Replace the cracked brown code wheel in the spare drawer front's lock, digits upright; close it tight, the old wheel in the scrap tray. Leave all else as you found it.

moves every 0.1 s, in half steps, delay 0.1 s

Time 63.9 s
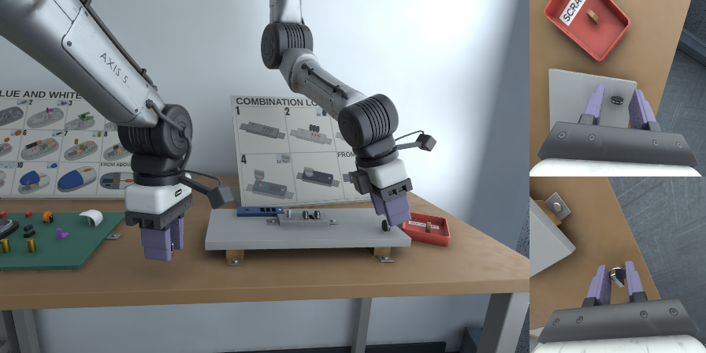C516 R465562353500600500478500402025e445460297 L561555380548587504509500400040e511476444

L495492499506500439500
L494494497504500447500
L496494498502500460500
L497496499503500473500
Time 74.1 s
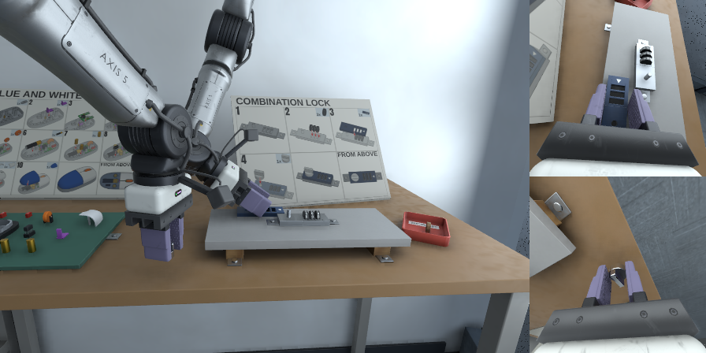C516 R465562353500600500478500402025e445460297 L503558396582557506507500400035e479471447

hold
hold
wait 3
L500486500
L500472500
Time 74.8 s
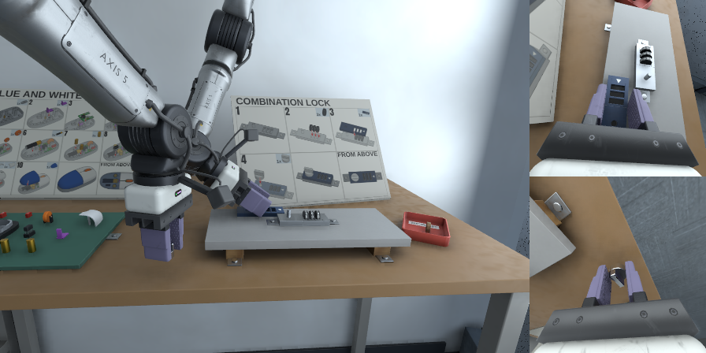C516 R465562353500600500478500402025e445460297 L503557396582557506507500400035e479471447

L503462501
L511456496
L532466484
L556482472500498500500
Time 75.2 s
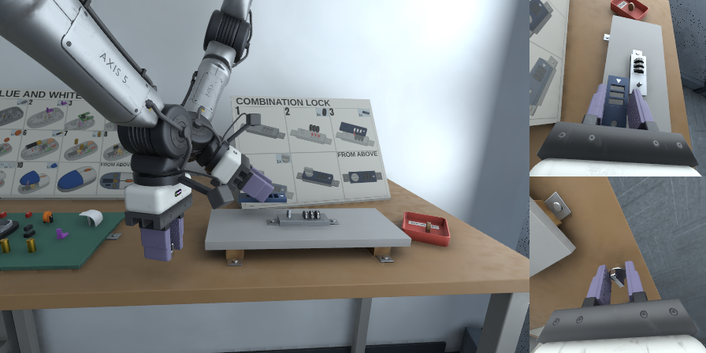C516 R465562353500600500478500402025e445460297 L506549395582558506507500400035e478470455

L568492465
L568496465
L557500474
L544502479
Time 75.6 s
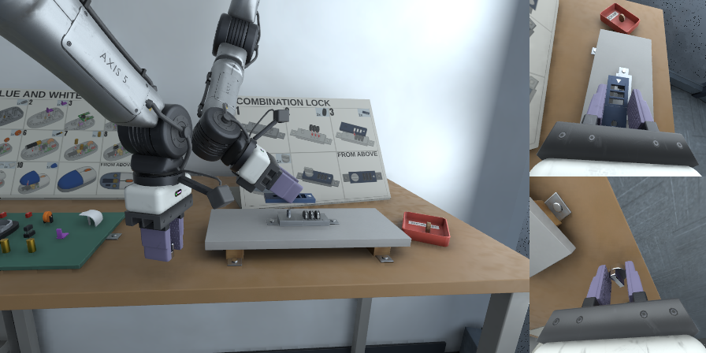C516 R465562353500600500478500402025e445460297 L520548388581558507508500400035e484473451

L527506487
L514508492
L505512497
L502514499
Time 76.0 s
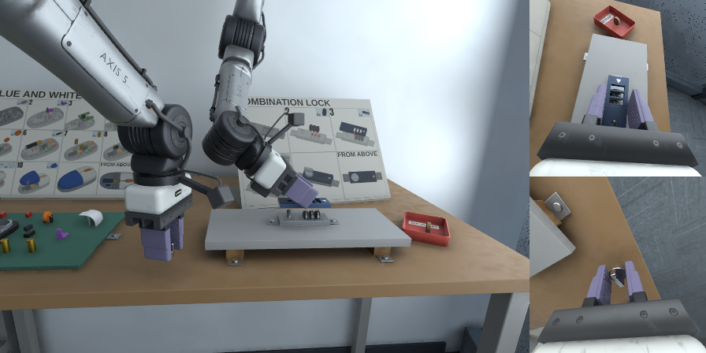C516 R465562353500600500478500402025e445460297 L524549386581558507508500400035e486473448

hold
L498502501
hold
hold
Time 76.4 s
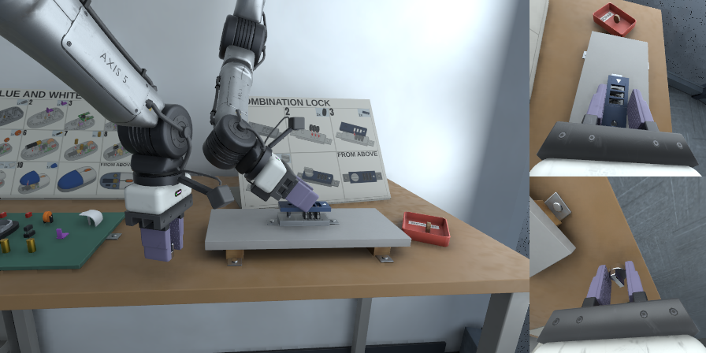C516 R465562353500600500478500402025e445460297 L524550386581558507508500400035e487473447

hold
L500502500
L500504500
L502506499
L502508499
L500510500
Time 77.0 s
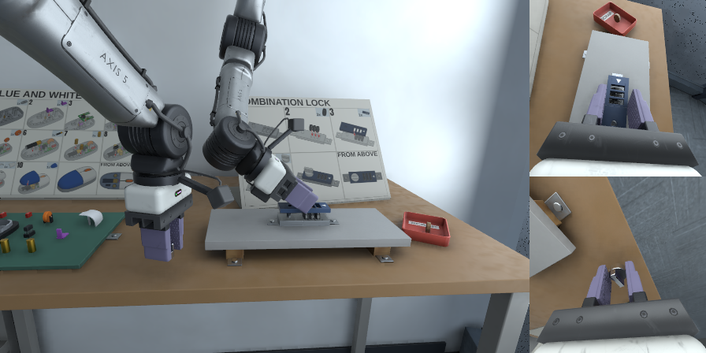C516 R465562353500600500478500402025e445460297 L524551386581558507508500400035e487474446

L500510500
L500510500
L500510500
L500510500
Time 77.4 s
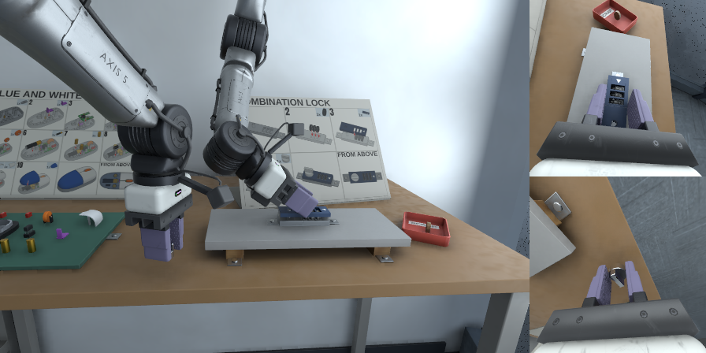C516 R465562353500600500478500402025e445460297 L524553386582558507508500400035e487474445

L500508500
L500506500
hold
hold
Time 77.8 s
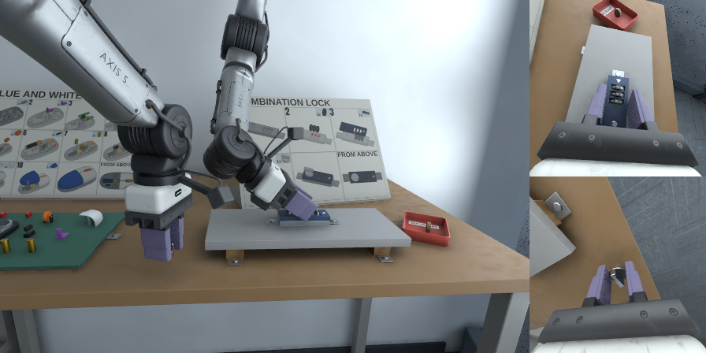C516 R465562353500600500478500402025e445460297 L524555386582557507508500400035e488474444

L500500500
hold
hold
hold
L500500500500500500513
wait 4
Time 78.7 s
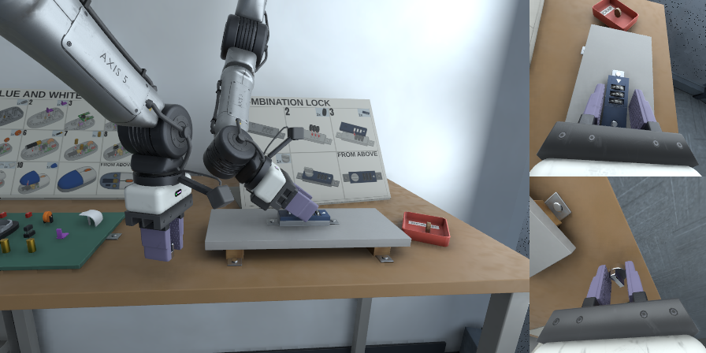C516 R465562353500600500478500402025e445460297 L524555386582557507508500400048e488474444

hold
hold
L493488500
L481472499
L460462514
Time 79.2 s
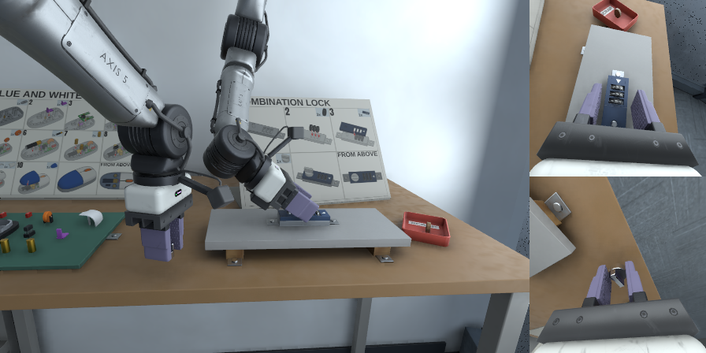C516 R465562353500600500478500402025e445460297 L523553386582557507508500400048e486473446

L443458529
R509492508500494500500 L427460545
R524482518500486500500 L417464553
R548470530500476500500 L414466559
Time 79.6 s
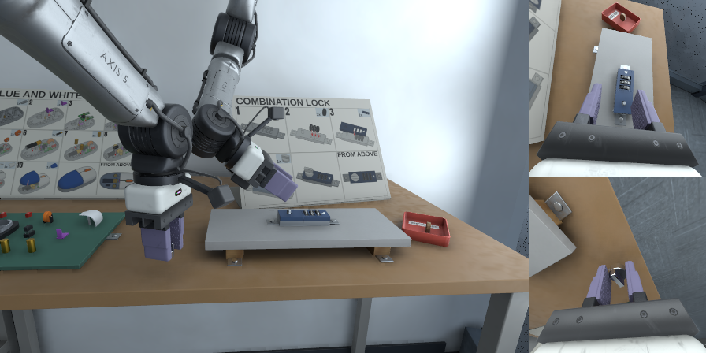C516 R467561354500600500481500402025e448460297 L510544393581558507508500400048e477470457

R565460543500468500500 L412466560
R578456550500460500500 L418466557
R582460554498456501500 L423470551
R588468555498454501500 L442476540
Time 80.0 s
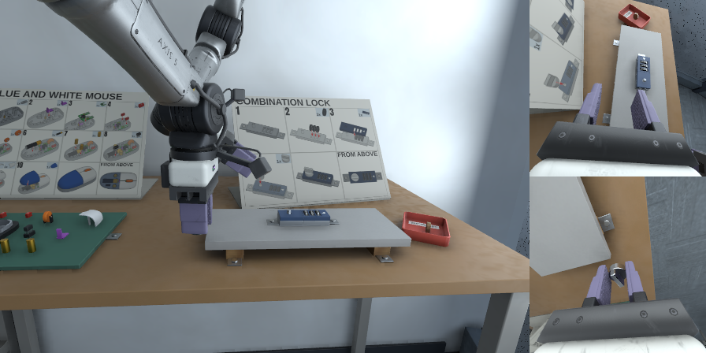C516 R478553362500600500503500400025e459459299 L494538403581558507508500400048e469465466

R590474559500452500500 L461484528
R592480560500450500500 L480492514
R592486560500450500500 L493498504
R586490556500456500500
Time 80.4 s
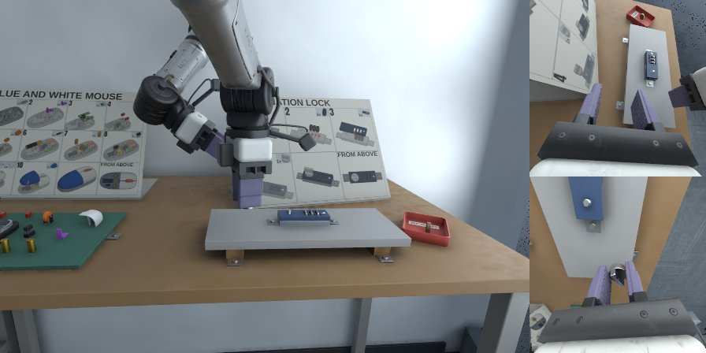C516 R500547376500600500542500409025e485455312 L484534410582558507508500400048e465461471

R574494547500462500500 L500500500
R551504533500472500500
R527518519500484500500
R508528507
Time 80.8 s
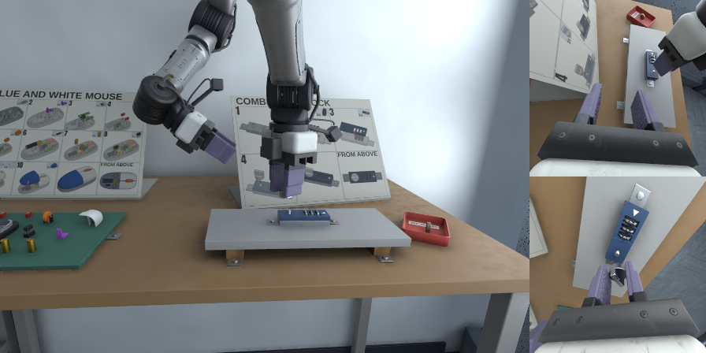C516 R514547385500600500563500422025e495453323 L484534410582557507508500400048e465461471

R501530502
R500522500
hold
hold
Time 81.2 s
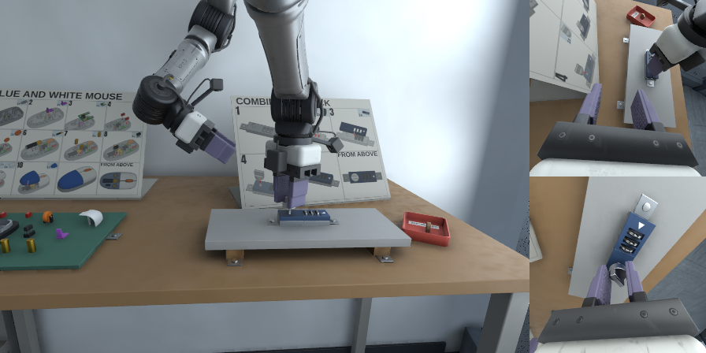C516 R514553386500600500564500423025e493455326 L484534410582558507508500400048e465461471

hold
R501506497
R501510497
R499512498
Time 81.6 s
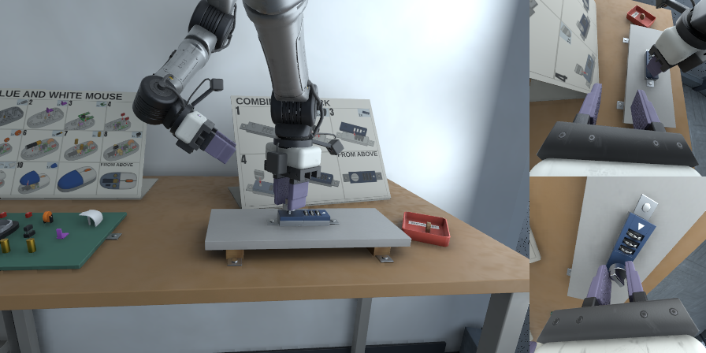C516 R515554385500600500564500423025e493455326 L484534410582557507508500400048e465461471

R500508500502508499500
R500504500502546499500
R502502499500586500500
R502504499500606500500
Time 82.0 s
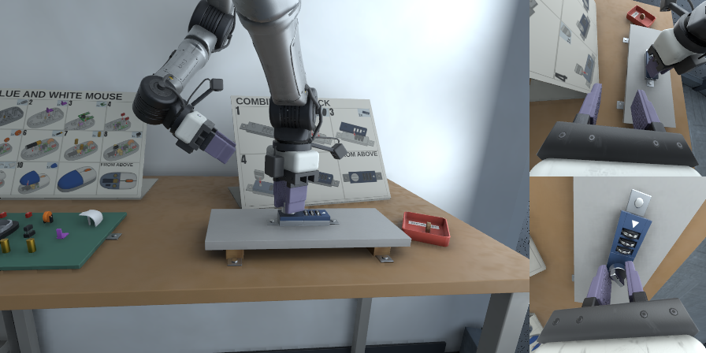C516 R514555385500600500537500407025e489458326 L484534410582558507508500400048e465461471

R502504499500612500500
R502504499500614500500
R502504499500614500500
R502504499500612500500
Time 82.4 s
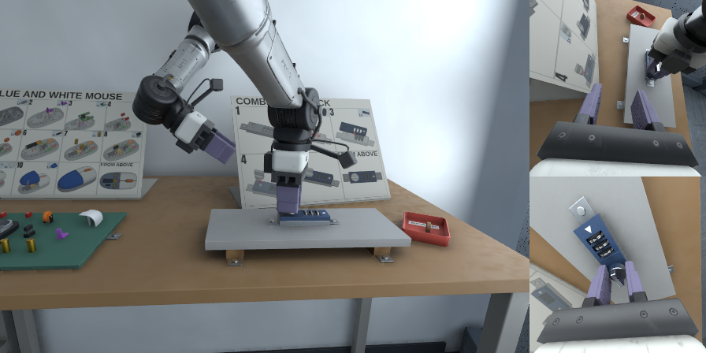C516 R514555385500600500457500410025e478465327 L484534410581558507508500400048e465461471

R502504499500612500500
R502504499500612500500
R502504499500614500500
R502504499500614500500
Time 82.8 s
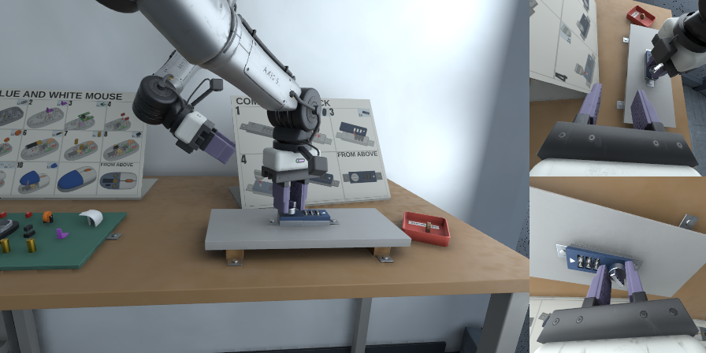C516 R514555385500600500408500461025e470469330 L484534410581558507508500400048e465461471

R502504499502614499500e456518528
R502504499500612500500
R501504497500612500500
R501504497500612500500
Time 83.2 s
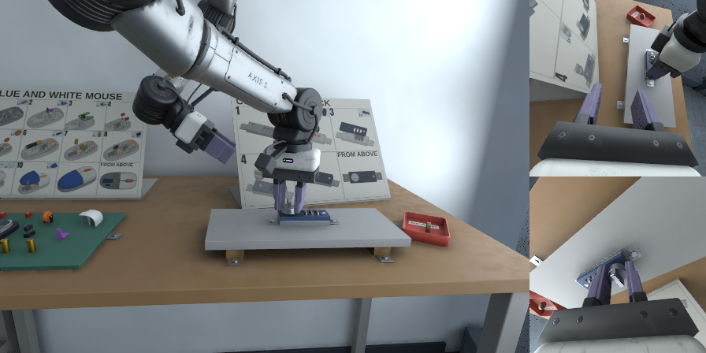C516 R514555385500600500413500550025e458473338 L484534410581558507508500400048e465461471

R501504497500612500500
R501504497500614500500
R502504499500614500500
R502504499500612500500e471502549
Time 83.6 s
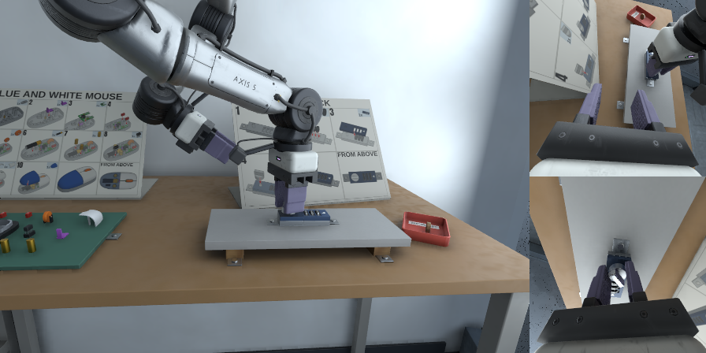C516 R514555385500600500468500595025e451475346 L484534410582558507508500400048e465461471

R502504499500612500500
R502504499500614500500
R502504499500614500500
R502504499500612500500
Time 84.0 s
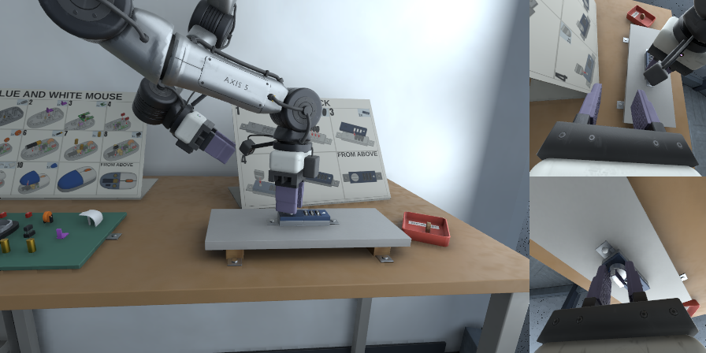C516 R514555385500600500557500582025e444475361 L484534410582558507508500400048e465461471

R502502499500612500500e487490556
R502502499500614500500e491490549
R502502499500614500500e496492533
R502500499500612500500e498496513
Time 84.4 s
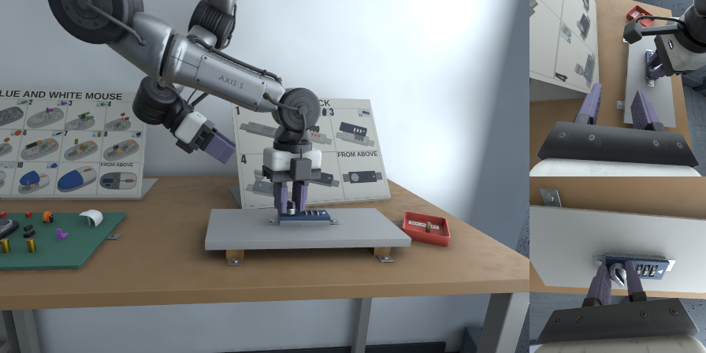C516 R514555385500600500599500514025e442473371 L484534410582558507508500400048e465461471

R502500499500612500500e498498501
R502498499500612500500e499502491
R502496499500612500500e500500496
R502496499500612500500e498498501
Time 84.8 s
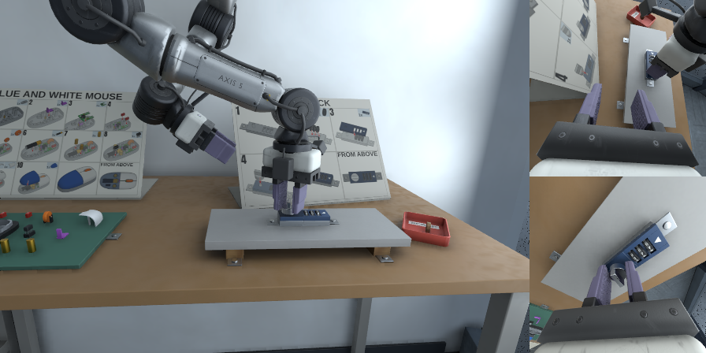C516 R514555385500600500577500437025e442473370 L484534410582558507508500400048e465461471

R502496499500604500500e498500501
R502494499500566500500e498502497
hold
R502494499500504500500
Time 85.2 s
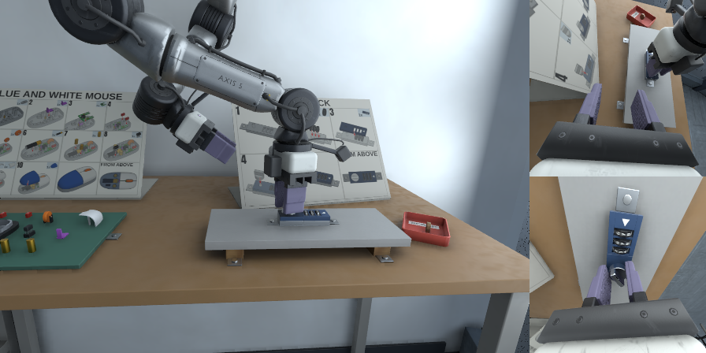C516 R514555385500600500538500407025e442473370 L484534410582558507508500400048e465461471

hold
R500500500
hold
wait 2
R500500500500500500510
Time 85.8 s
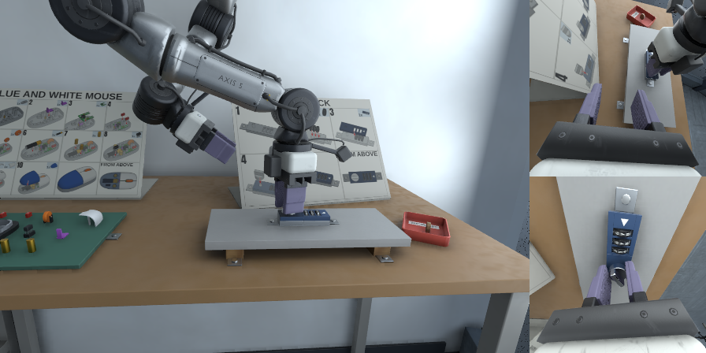C516 R514555385500600500537500407025e442473370 L484534410582557507508500400048e465461471

hold
hold
hold
R500500500500496500500
R500498500500462500500e499500498
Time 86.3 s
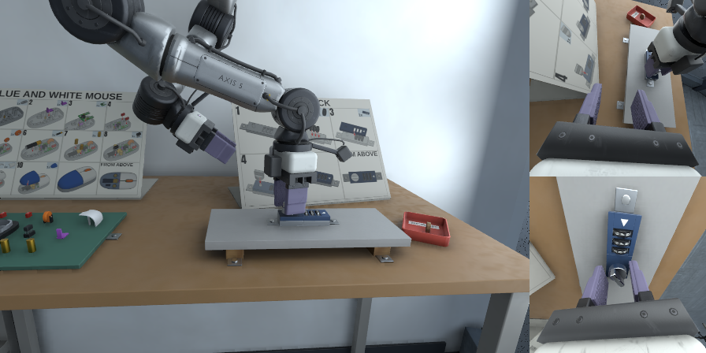C516 R514555385500600500538500407035e442473370 L484534410582557507508500400048e465461471

R501496497500420500500
R502496499500396500500
R501500497500390500500
R500502500500390500500e517508437
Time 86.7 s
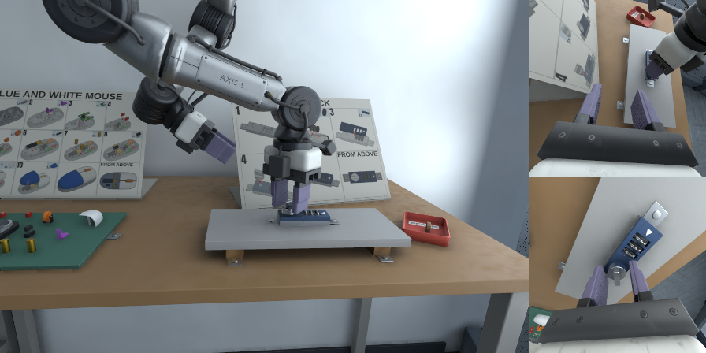C516 R515554385500600500583500444035e443474366 L484534410582558507508500400048e465461471

R498502501500390500500
R499500498500388500500
R500500500501388502500e528500440
R500500500501390502500
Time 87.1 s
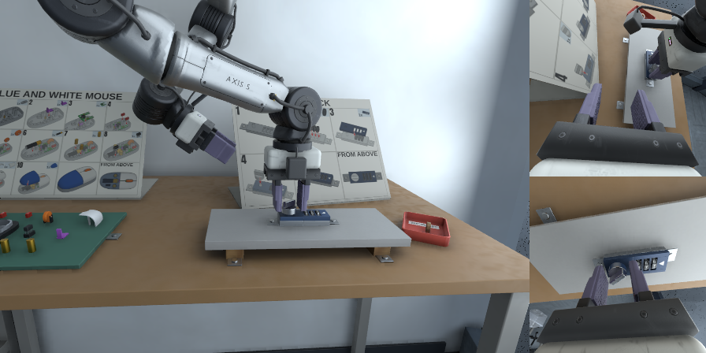C516 R514555385500600500594500533035e448476350 L484534410582558507508500400048e465461471

R499500498500390500500
R500500500500390500500e538490450
R500502500500390500500
R502502499500390500500
